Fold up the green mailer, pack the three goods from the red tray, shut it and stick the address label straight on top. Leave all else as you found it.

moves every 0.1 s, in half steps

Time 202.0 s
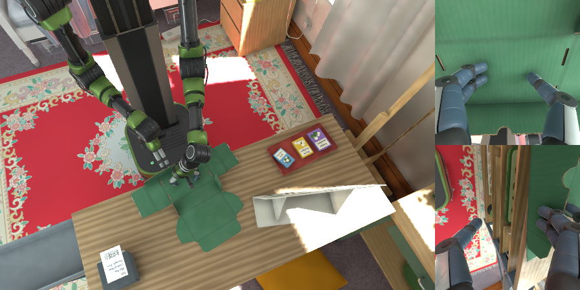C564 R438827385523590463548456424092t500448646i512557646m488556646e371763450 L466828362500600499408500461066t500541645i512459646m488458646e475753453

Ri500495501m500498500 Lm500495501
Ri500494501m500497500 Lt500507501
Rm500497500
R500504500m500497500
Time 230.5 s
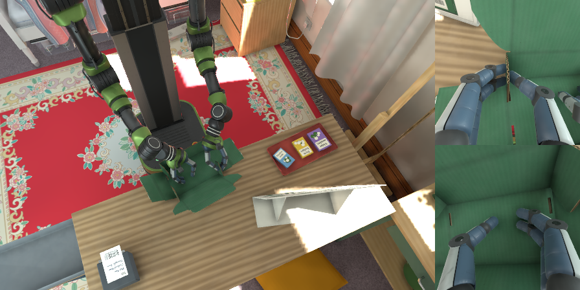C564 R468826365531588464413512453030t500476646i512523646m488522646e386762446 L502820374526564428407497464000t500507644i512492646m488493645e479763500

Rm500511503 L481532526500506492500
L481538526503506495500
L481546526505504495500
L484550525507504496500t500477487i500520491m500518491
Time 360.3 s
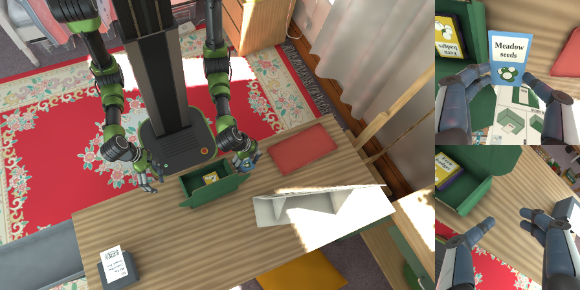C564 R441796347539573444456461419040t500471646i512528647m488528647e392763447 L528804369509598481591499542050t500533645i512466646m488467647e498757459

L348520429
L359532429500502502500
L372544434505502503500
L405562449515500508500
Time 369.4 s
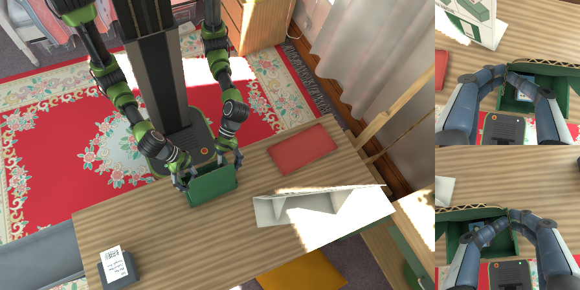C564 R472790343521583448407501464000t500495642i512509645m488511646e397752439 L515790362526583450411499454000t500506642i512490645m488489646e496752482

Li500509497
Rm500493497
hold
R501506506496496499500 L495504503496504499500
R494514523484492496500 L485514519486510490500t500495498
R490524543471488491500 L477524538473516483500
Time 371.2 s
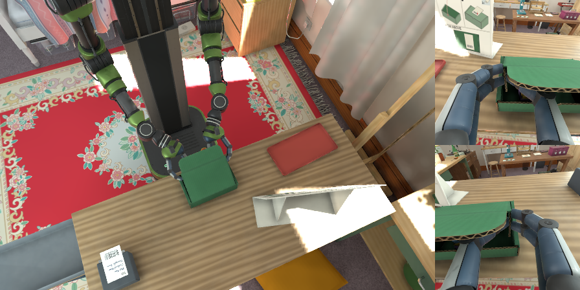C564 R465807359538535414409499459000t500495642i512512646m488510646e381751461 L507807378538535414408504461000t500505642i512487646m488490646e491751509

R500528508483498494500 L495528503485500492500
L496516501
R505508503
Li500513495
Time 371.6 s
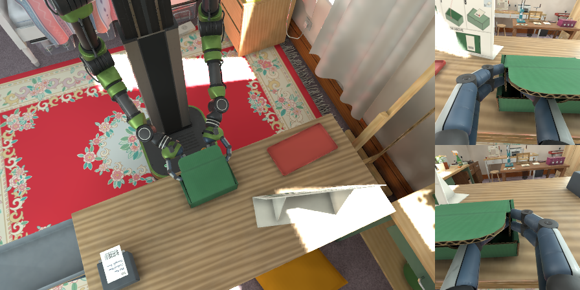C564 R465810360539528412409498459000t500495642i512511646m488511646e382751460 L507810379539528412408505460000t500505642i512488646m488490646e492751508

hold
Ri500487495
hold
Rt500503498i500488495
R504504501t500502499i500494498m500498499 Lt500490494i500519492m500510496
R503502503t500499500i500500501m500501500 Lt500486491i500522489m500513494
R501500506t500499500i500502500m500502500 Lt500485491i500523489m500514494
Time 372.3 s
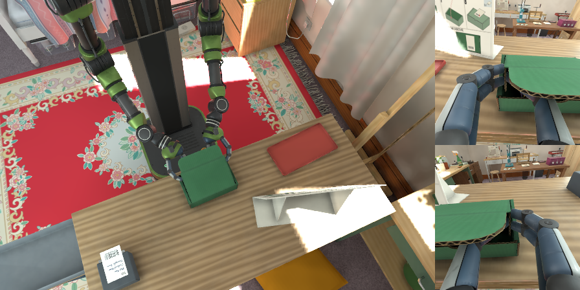C564 R465810360539528412409498459000t500495642i512513646m488512646e382751459 L507810379539528412408505460000t500504641i512489645m488490646e492751508

R497500514t500497500i500502500m500502500
R492500525i500501499m500501499
R487498538m500500499 Li500521490
R484500550
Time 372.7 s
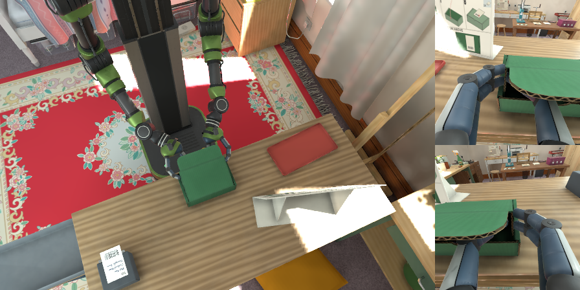C564 R464809363539528412409498458007t500492642i512517647m488516646e380750462 L507810379539528412408505461000t500504641i512491645m488490646e492751508

R480500557t500499500
R464496539507498498500t500487502i500508499m500508499
R439488504519498496500t500477503i500519499m500519499
R418484472534498496500t500473503i500523500m500523500
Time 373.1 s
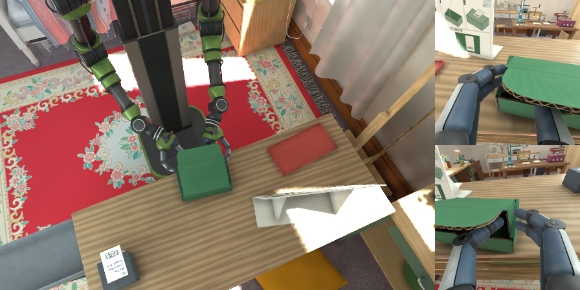C564 R458808369541531414409501458025t500481644i512524646m488523646e376748469 L507810379539528412408505461000t500504641i512491645m488490646e492751507

R412484448544496498500i500515501m500516501 L498506500
R416486429547494503500t500489501m500507501
R442490406548486507500t500495500i500501500
R472494386544480513500
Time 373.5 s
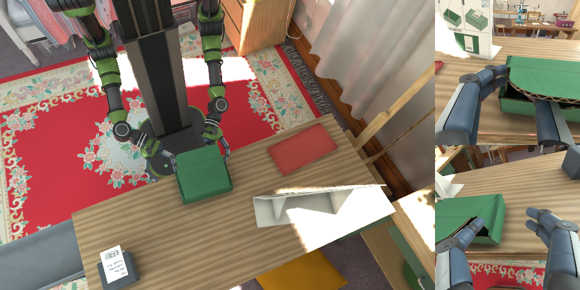C564 R446805360545551426412512455073t500448646i512538647m488538647e387749470 L506809378538528412408505461000t500507642i512494645m488493645e492751507

R504496369540474514500t500513500 Li500516491m500509496
R529498361538470515500t500520500 Lt500480490i500514492m500506497
R554498367534470512500t500527500 Li500511494m500510494
R572502377531470507500t500531499 Lt500477488
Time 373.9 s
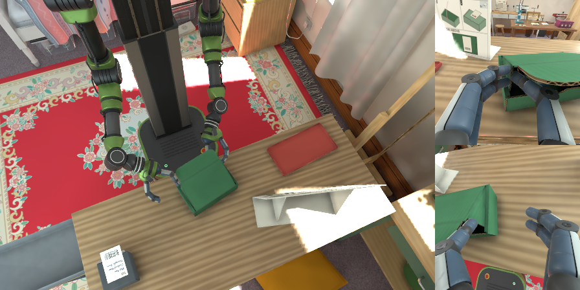C564 R450806339550570449419516443081t500440644i512538647m488538647e394752441 L505809377538528412408505462000t500513645i512498643m488499642e492751507

R593510397530472503500t500536499
R609518413527476498500t500539497 Lm500506497
R620526436523482497500t500543496
R627534460517490498500t500545495 Li500512494
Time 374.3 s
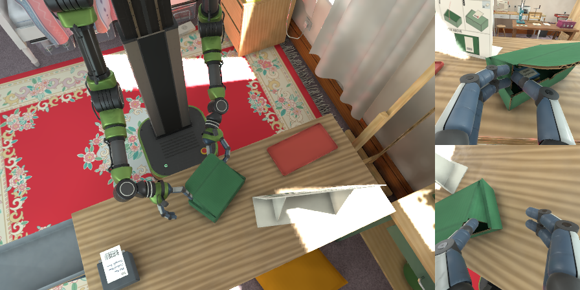C564 R466808326559576472432528432078t500442645i512538647m488538647e402744409 L507809377539527412408505460000t500512645i512493644m488498643e492751506

R626540489510498502500t500547493 Li500517492m500510495
R621534519505498503500t500501500 Lt500485492i500510496m500508496
R609530536t500482505 Lt500507505i500494505m500494505
R578522533t500475506 Lt500504505i500497505m500496505
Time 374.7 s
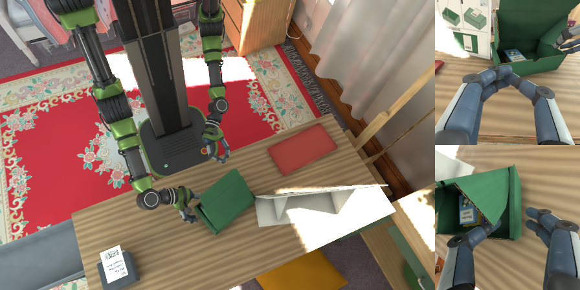C564 R486814326559578478433531432045t500476643i512538647m488538647e412737398 L507810378539528412408505461000t500504642i512498644m488498643e492751508

Lt500502503i500498503m500498504
R515506508t500493500 Lt500498499i500501499m500501500
Rt500498500 Lt500487494i500511495m500510495
R500504498m500498500 Lt500479488i500517491m500517491
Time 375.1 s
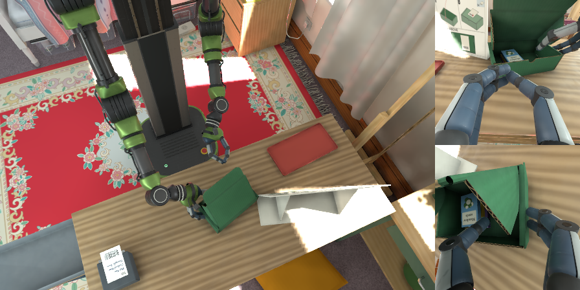C564 R491815329558578477433530433061t500461645i512538646m488540647e415736398 L507810378539528412408505461000t500505644i512497646m488496646e492751508

Rm500497500 Lt500481489m500515492
R509506504 Lt500489495i500510496m500509496
R524512512 L498506501t500497499i500504499m500503499
R538518521500502500500 Lt500503501i500499501m500499501
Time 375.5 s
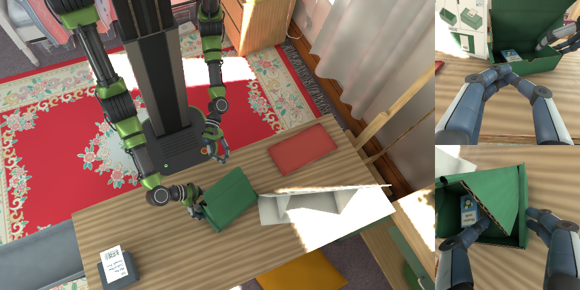C564 R492816329558578477433530432061t500461646i512538646m488539647e416736398 L507810378539528412408505461000t500503644i512498646m488498645e492751507

R544522529m500497499
R538522532
R526522531m500497499
R513518524 L499504504t500501500i500499500m500498500
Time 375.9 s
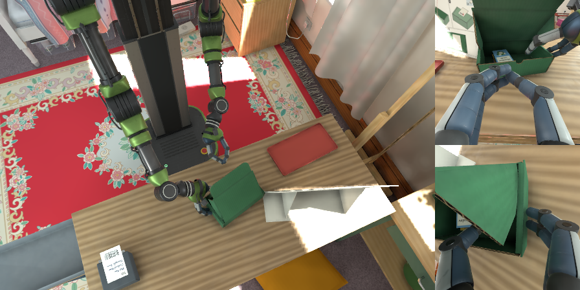C564 R498819334558578476432530433060t500461646i512538646m488538646e418736399 L507810378539528412408505461000t500506644i512497646m488497646e492751507

Rm500498500 L499502506t500506500i500493500m500493500
L498500510t500511501i500488500m500488500
Rm500498501 L494500515t500511502i500487501m500488501
L488502526t500507501i500491501
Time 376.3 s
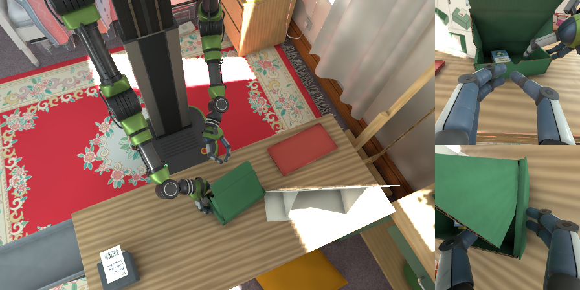C564 R499820336558578476432530433060t500461646i512538646m488538646e419737401 L506810379539528412408505461010t500515645i512488646m488487646e492751508

L482502539i500496500
L476502550i500499500m500499500
Rm500498500 L472502555
L476504548
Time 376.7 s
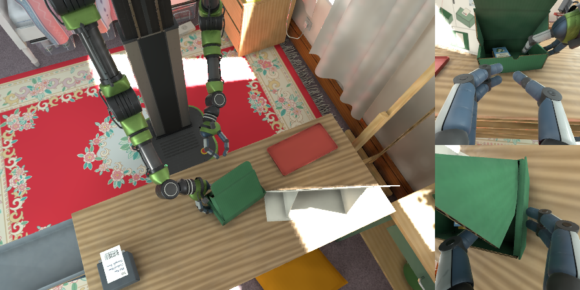C564 R499820336558578476432530433060t500461646i512538646m488538647e418737401 L503809386539528412408505461017t500518645i512484647m488484647e492749515

L485504529
hold
hold
hold
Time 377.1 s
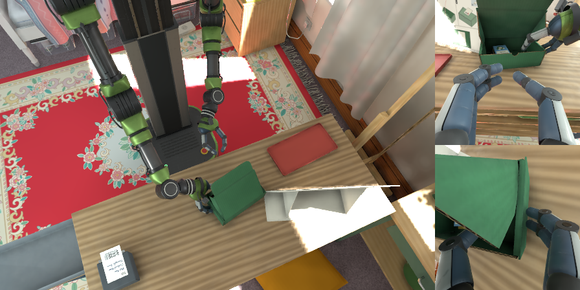C564 R499820336558578476432530433060t500461646i512538646m488538647e419737400 L502809390539528412408505461017t500518645i512484647m488484647e493748518

hold
hold
R502504499 L495504503
R504504499 L493506504
hold
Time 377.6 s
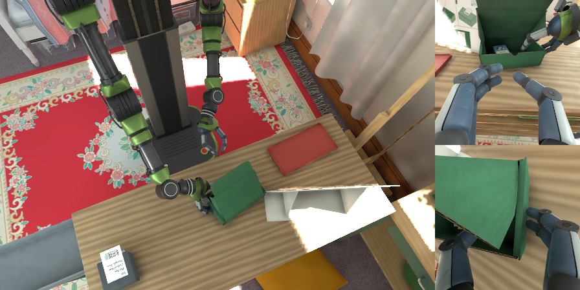C564 R499820336558578476432530433060t500461646i512538646m488538647e419737400 L501809390539528412408505461017t500518645i512484647m488484647e493748518

hold
hold
R500506498496504499500t500503500i500497500m500499500 L493494504503504495500t500503500i500497500m500496500
R499506498492508500500t500512500i500488500 L490484508509506488500t500512500i500488500m500488500
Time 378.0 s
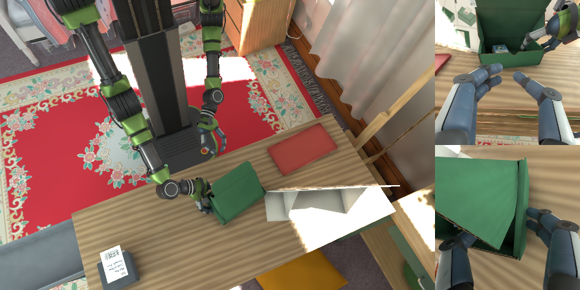C564 R499820336558578476432530433060t500461646i512538646m488538647e419737400 L501809390538528412408506462018t500518645i512483647m488483647e493748518

R497506497487510501500t500512500m500499500 L487476511514508485500t500519500i500480500m500480500
R495504497485510503500t500512500i500501500m500500499 L487474513514508483500t500518500i500482500m500482500
R495502497485512503500t500500499i500500499m500497499 L489476514515510481500
R494504499485512503500t500507497i500492498m500487498 L489476514515510481500
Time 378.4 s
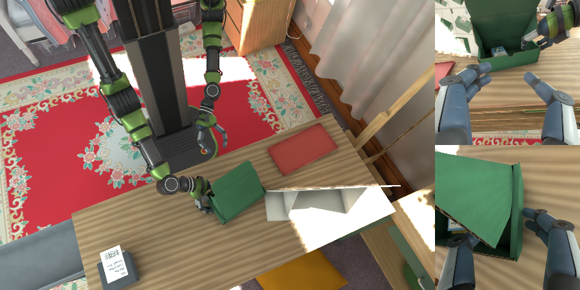C564 R498820335555576467427524436044t500473646i512533647m488537646e416741406 L499804392537532413407517467056t500537646i512464647m488464647e494746523

R495504497485512501500t500512495i500485497m500483498 L489478512517510481500
R495504497485512501500t500502501i500498501m500499501 L489476512517508481500
R493502496485512501500t500498502i500502501m500498501 L491476510517508481500
R495502497487512501500t500498502i500500501 L491474512517508481500
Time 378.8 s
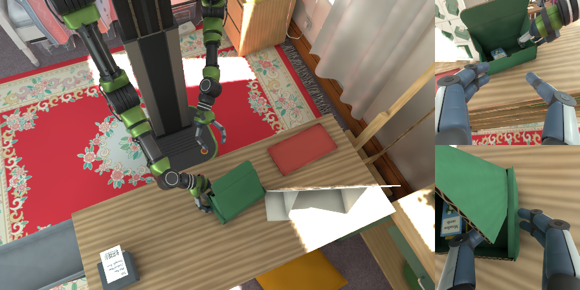C564 R497820334552574457423518439032t500478645i512526646m488528646e414744412 L497800393536536414408530475060t500539645i512463647m488462647e495745526

R492502498489510502500t500506498i500494499m500494499 L491474512516510483500
R495502497491508502500t500502500i500498500m500498500 L489474512514510483500
R494502499494506501500t500503501i500496501m500496501 L489474510515510481500
R495502497i500497501m500497501 L487472509515508481500
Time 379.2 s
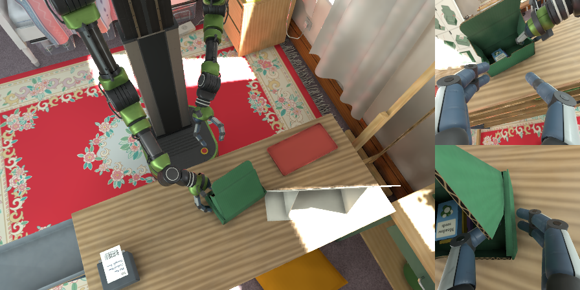C564 R496820334549572450420514442026t500480645i512523646m488524646e413745415 L495795395534540415410541483060t500539645i512463647m488462647e497744528

R495504497t500503501i500496501m500496501 L488472507517508481500
R495504497498500500500t500504500i500495500m500495500 L487472509517508481500
R495504497t500505500i500494500m500495500 L487472509517510481500
Rt500505500i500494500m500494500 L487474509514510483500
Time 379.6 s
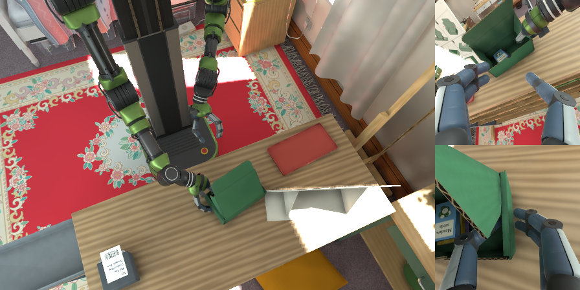C564 R495820333549571449419514443016t500485645i512517647m488519647e412745416 L493790396535545418415552492060t500539645i512463647m488462647e499744528

R497502497t500505500i500494500m500495500 L490482506511506488500
R498502500t500501500i500494500m500495500
Rt500499500i500494500m500494500
Ri500494500m500494500
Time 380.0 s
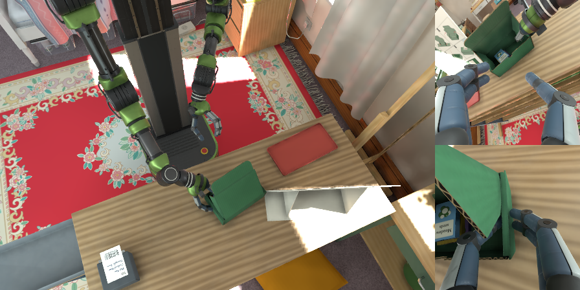C564 R495820333549571449419514443009t500487646i512511647m488513647e412745416 L492788397535547419418557497060t500539645i512463647m488462647e500744527

Rt500505498i500497498m500498498
Rt500512495i500495497m500495497
Rt500517492i500491495m500492495
Rt500516493i500489495m500490496
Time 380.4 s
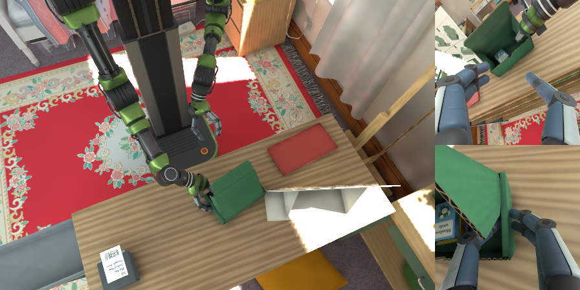C564 R495820333549571449419514443005t500489645i512510647m488512646e412746416 L492788397535547419418557497060t500539645i512463647m488462647e500744527

Rt500514494
hold
R498500500 L500500502
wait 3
R486502505 L500502502
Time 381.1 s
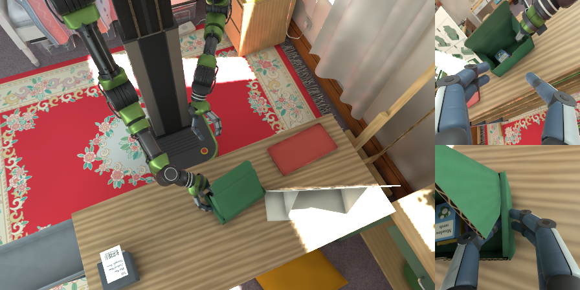C564 R495820333548571449419514443005t500489645i512510646m488512646e412746416 L492788397535547419418557497060t500539645i512463647m488462647e500744527

R475502509
R464504514
R461502515500502500500
R458502521500504500500
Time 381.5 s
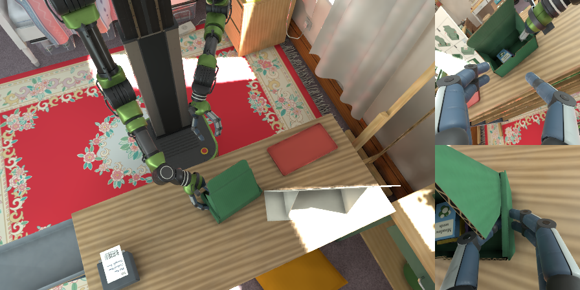C564 R490820334548571449419514443005t500489645i512510646m488512646e409747419 L492788397535547419418557497060t500539645i512463647m488462647e500744528

R457502525500506500500
R456502531500508500500
R453502534500510500500
R452502536500512500500
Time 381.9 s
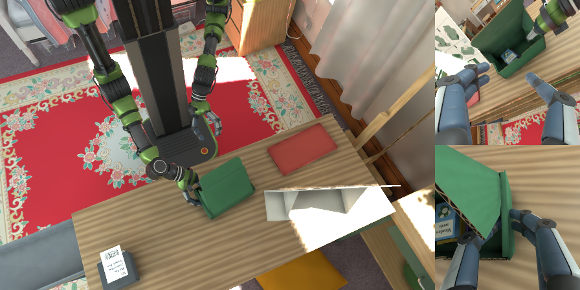C564 R482820339546571447417514446005t500489645i512510646m488512646e403750428 L492788397535547419418557497060t500539645i512463647m488462647e500744528

R452502538500512500500
R452502538498512500500
R451502540499512498500
R452502538499512498500
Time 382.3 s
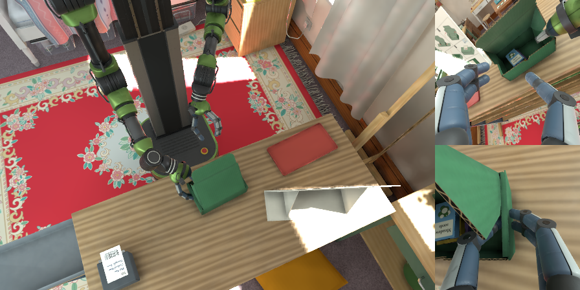C564 R474820345542571444413513452005t500489645i512510646m488512646e397752438 L492788397535547419418557497060t500539645i512463647m488462647e500744527

R452502538500512500500
R454502538500512500500
R456502537500512500500
R469502528
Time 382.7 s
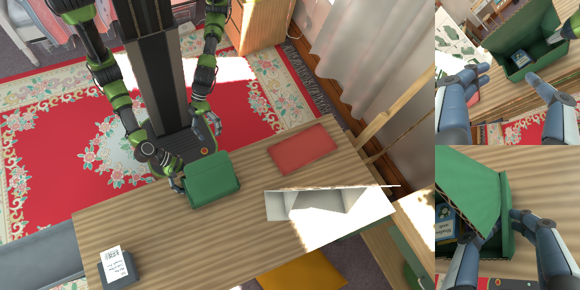C564 R466820351538571441410514459005t500489645i512510646m488512646e392753448 L492788397535547419418557497060t500539645i512463647m488462647e500744527

hold
hold
hold
hold
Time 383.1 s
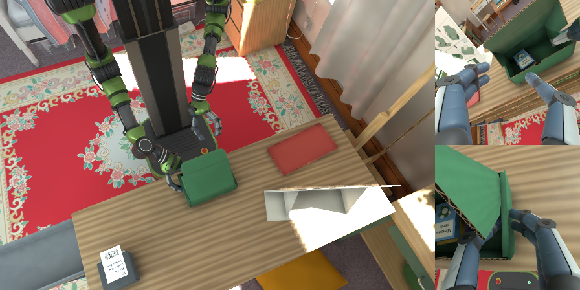C564 R464820353537571440409514460005t500489645i512510646m488512646e391752450 L492788397535547419418557497060t500539645i512463647m488462647e500744527

Rt500507497i500494497m500495498
R498502501t500499500i500499500m500499500
Rt500498500i500501500m500501500
Rt500497500i500503500m500503500
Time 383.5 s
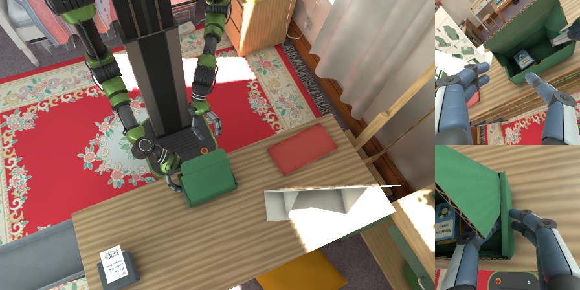C564 R464820353537571440409514460009t500486645i512511647m488513646e391752450 L492788397535547419418557497060t500539645i512463647m488462647e500744527

Rt500497500i500504500m500504500
Rt500493500i500510500m500508500
Rt500489500i500512500m500510500
Ri500510500
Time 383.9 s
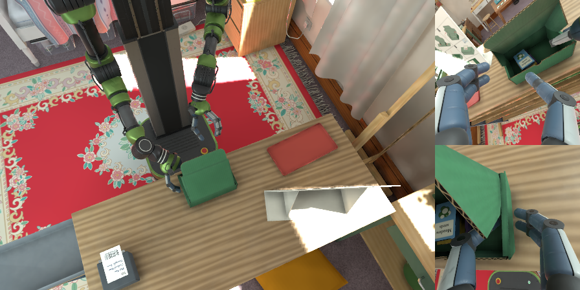C564 R464820353537571440409514460026t500478645i512521647m488522646e391752450 L492788397535547419418557497060t500539645i512463647m488462647e500744527

hold
hold
R498492508t500492500i500508500m500508500
R494472517t500491500i500508500m500509500
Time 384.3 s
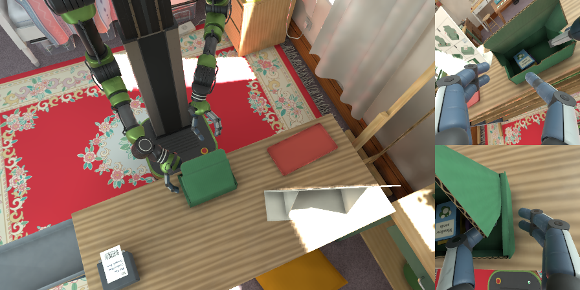C564 R464819353537571440409514460040t500471645i512528647m488528646e390752450 L492788397535547419418557497060t500539645i512463647m488462647e500744527

R486458532i500507500
R482452543t500492500i500509500m500508500
R474454556m500506500
R470458567i500505500
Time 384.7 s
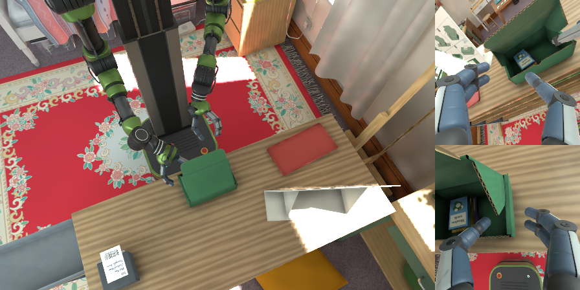C564 R461811360537571440409514460057t500462645i512537647m488536646e386751458 L492788397535547419418557497060t500539645i512463647m488462647e500744527

R463464576
R463468579
R468476566
R480486540
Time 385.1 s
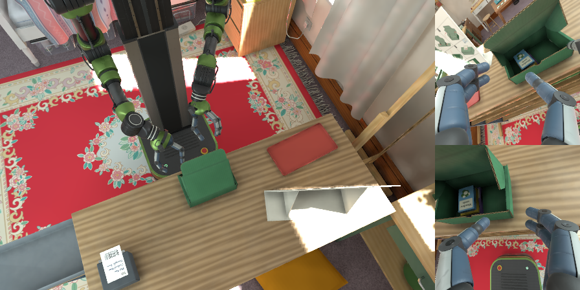C564 R455806373537571440409514460059t500461645i512538647m488537646e379748471 L492788397535547419418557497060t500539645i512463647m488462647e500744527

L500502500
hold
hold
hold
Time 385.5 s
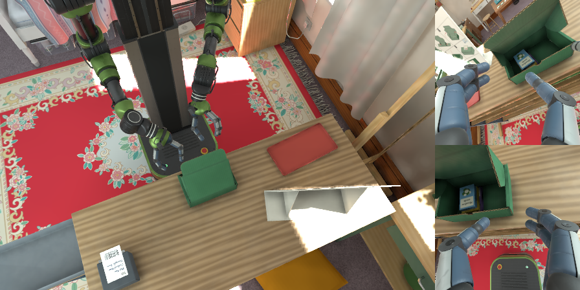C564 R454805374537571440409514460059t500461645i512538647m488537646e378747473 L492788397535547419418557497060t500539645i512463647m488462647e500744527

hold
hold
R458500478499502498500
R420498454499502496500
R399496431499500494500
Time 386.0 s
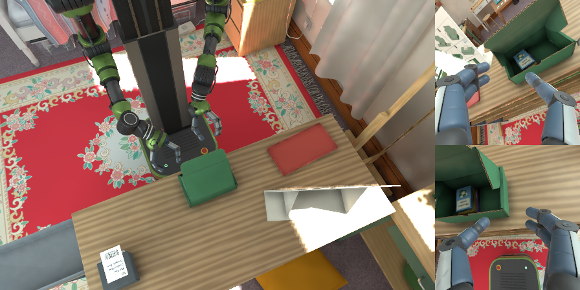C564 R449805371537571440409515461059t500461645i512538647m488537646e381747475 L492787397535547419418557497060t500539645i512463647m488462647e500744527

R408496419499496494500
R441498402503490497500
R473502389508484500500
R507504374512478503500
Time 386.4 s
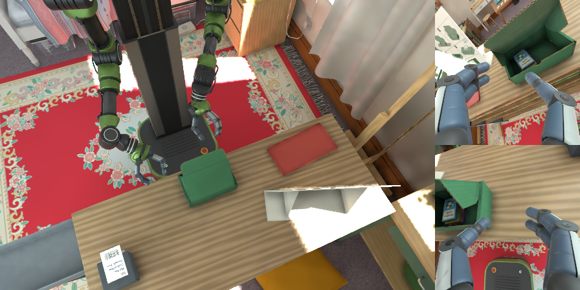C564 R438804356542570443412518457059t500461645i512538647m488538646e391751463 L492787397535547419418557497060t500539645i512463647m488462647e500744527

R530504367513472505500
R543504364515470506500
R550506366516470504500 L500498498500502498500
R572514388520474503500 L499476485508510485500
